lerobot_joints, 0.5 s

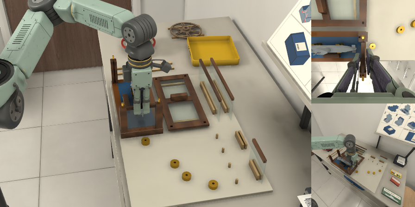R joints -69 108 73 120 66 95 -54, 609 27 122, -1 0 -100, -2 -100 0, 16. Torso joints 565. Base. Camera 458 -913 891, 16 76 -62, 98 -20 0
{"j1.pos": -68.8, "j2.pos": 108.0, "j3.pos": 73.2, "j4.pos": 120.4, "j5.pos": 65.6, "j6.pos": 94.7, "j7.pos": -54.0, "grip.pos": 13, "t1.pos": 565.3, "forward.pos": 0.0, "left.pos": 0.0, "turn_left.pos": 0.0}

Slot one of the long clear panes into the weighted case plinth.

{"j1.pos": -64.3, "j2.pos": 107.9, "j3.pos": 70.3, "j4.pos": 106.0, "j5.pos": 66.7, "j6.pos": 103.0, "j7.pos": -27.8, "grip.pos": 18, "t1.pos": 565.3, "forward.pos": 0.0, "left.pos": 0.0, "turn_left.pos": 0.0}
